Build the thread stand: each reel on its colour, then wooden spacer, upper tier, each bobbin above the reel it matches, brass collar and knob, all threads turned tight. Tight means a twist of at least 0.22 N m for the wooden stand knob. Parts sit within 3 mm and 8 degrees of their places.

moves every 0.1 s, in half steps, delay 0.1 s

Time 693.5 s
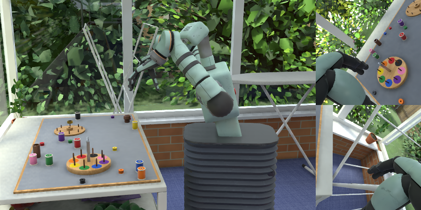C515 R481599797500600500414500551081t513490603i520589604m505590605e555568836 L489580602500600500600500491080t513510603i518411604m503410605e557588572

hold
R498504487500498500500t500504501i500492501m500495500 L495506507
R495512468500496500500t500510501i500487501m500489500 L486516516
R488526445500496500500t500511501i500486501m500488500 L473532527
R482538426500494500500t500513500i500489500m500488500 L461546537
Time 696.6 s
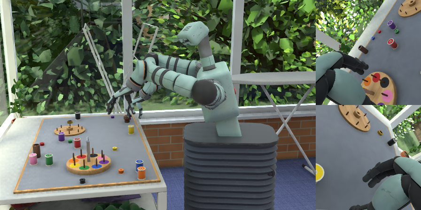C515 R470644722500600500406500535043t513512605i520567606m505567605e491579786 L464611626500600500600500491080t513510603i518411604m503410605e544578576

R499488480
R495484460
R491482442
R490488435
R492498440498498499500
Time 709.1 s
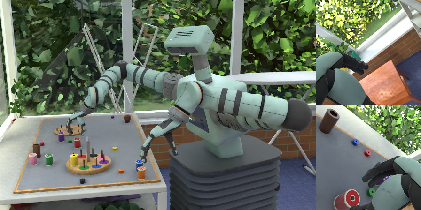C515 R410643654500600499404500527043t513511605i520567606m505567605e455582718 L505611510500600500591500542080t513510603i518411604m503410605e599578506

R504518499
R504528499
R502532501t500504500i500497500m500498500
R502526501t500506500i500494500m500495500
R502518501
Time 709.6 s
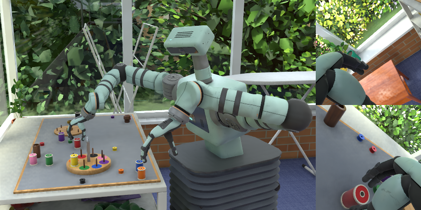C515 R410650654500600500403500526042t513512605i520566606m505567605e454585717 L505611510500600500591500542080t513510603i518411604m503410605e599578506

Rt500505500i500494500m500495501
Rt500504500i500494500m500495501
Rt500504500i500493500m500495500
Rt500504500i500493500m500494500
R501498503t500502500i500497500m500494500
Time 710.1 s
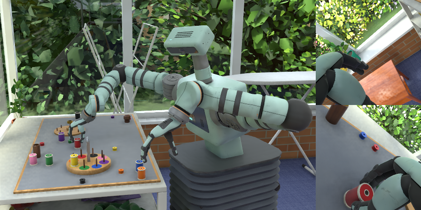C515 R410652654500600500404500526026t513519605i520556606m505558606e454586717 L505611510500600500591500542080t513510603i518411604m503410605e599578506

Rt500500499i499499499m500494500
R502496501t500503499i499496499m500499499
R503484499t500509498i499494498m500498498
R505470493500498500500t501515497i499492498m500496497
R512454472500492500500t501515497i499492498m500495498
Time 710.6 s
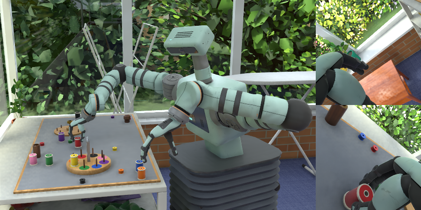C515 R410650654500600500403500526024t512519604i520554606m505555605e454586717 L505611510500600500591500542080t513510603i518411604m503410605e599578506

R518444449500488500500
R525448430500488500500
R529454419499486502500t502514497i499491498
R531462415500486500500
R531468415500486500500m499494498
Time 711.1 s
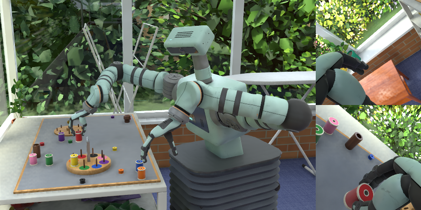C515 R416638636499600500401499515022t512520604i521554606m506555605e451582708 L505611510500600500591500542080t513510603i518411604m503410605e599578506

R530478417498484499500t502515496i498491497e483490430
R528488423498484499500
R520500445497488501500
R513512471498492499500
R505508491500496500500
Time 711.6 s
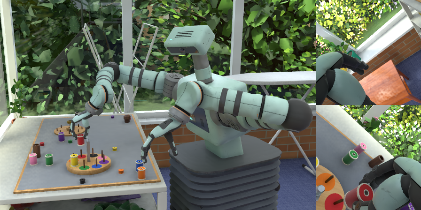C515 R423635616500600500400500502022t512520604i521554606m505554605e446580692 L505611510500600500591500542080t513510603i518411604m503410605e599578506

R502502501
hold
hold
R501500504494500500500
R498504506489500500500
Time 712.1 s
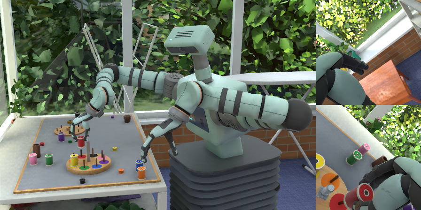C515 R423636616500600500400500501022t512520604i521554606m505554605e446581690 L505611510500600500591500542080t513510603i518411604m503410605e599578506

R498508506491500501500
R501512504
R501514503
R502514501
R502516501
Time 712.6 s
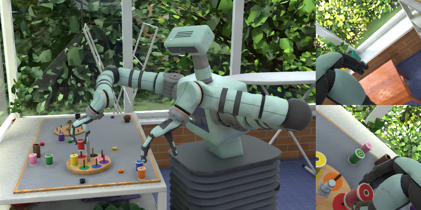C515 R422640616499600495400499501022t512520604i521554606m505554605e446584693 L505611510500600500591500542080t513510603i518411604m503410605e599578506

R501520503
R501520503
R501518503
R501514503
R501510503
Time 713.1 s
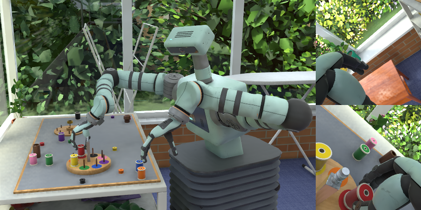C515 R422646616499600495400499501022t512520604i521554606m505554605e445587692 L505611510500600500591500542080t513510603i518411604m503410605e599578506

hold
hold
hold
Rt501508499i499495499m500498500
R501496503t500499500i500499500m500499500
Ri500501500m500501500
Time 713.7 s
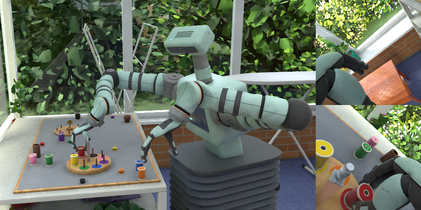C515 R422647616499600495400499501022t512520604i521554606m505555605e445588692 L505611510500600500591500542080t513510603i518411604m503410605e599578506

Rt500499500i500502500m500502500
R502496501t500499500i500502500m500503500
R502494501t500498500i500503500m500503500
R501482503t500493500i500509500m500507500
R501464503t501495500i499508499m500507500
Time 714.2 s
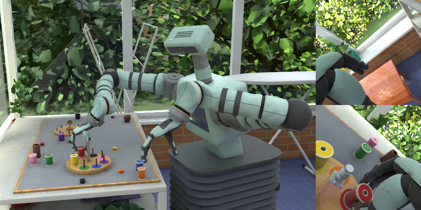C515 R422647616499600495400499501029t512517605i521558606m505558605e445588692 L505611510500600500591500542080t513510603i518411604m503410605e599578506

R507438498500496500500t501498500
R518416492500492500500
R537412481502486501500t500501500m501501500
R556422469503482499500t500499500i500502500m501502500
R573442458503480499500t500498500i500502500m500503500
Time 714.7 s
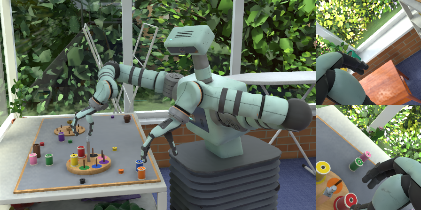C515 R426630614499600495400499494039t513514605i520565605m505565605e447579692 L505611510500600500591500542080t513510603i518411604m503410605e599578506

R582464451502480501500
R587484448500480500500m500501500
R589496447501480498500
R589508449503480499500
R589516449502480501500
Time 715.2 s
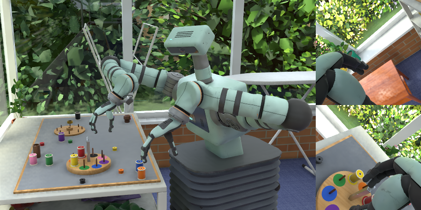C515 R451622598500600497404499474043t513512605i520567605m505567605e448571678 L505611510500600500591500542080t513510603i518411604m503410605e599578506

R589522449500480500500
R586530450501480498500
R583536453501480498500
R580542455500480500500e517534423
R574548459500480500500e517546430
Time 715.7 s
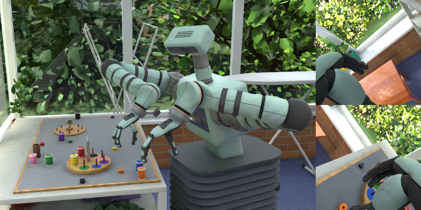C515 R475631584500600499410500456043t513512605i520567605m505567605e452571655 L505611510500600500591500542080t513510603i518411604m503410605e599578506

R564552464500480500500
R542544477500484500500
R522532491500490500500
R509516499
R502502501498498499500
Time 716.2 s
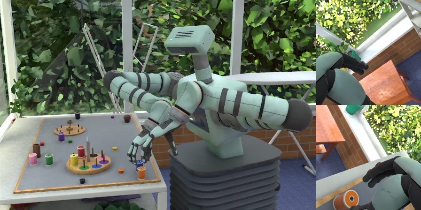C515 R487643576499600500418500443043t513512605i520567605m505567605e456581641 L505611510500600500591500542080t513510603i518411604m503410605e599578506

R501498503
hold
R501498503
R501508504
R501518504501500498500
